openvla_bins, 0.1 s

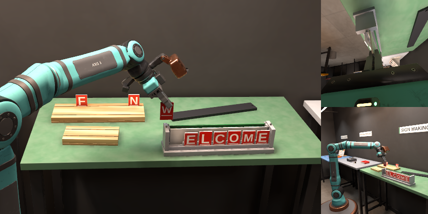R 27 -11 1524, 59 70 41, -10 -44 89, 3. Base. Camera 826, 3 -90 -43

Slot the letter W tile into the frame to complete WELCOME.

133 134 125 128 128 128 0 128 128 128
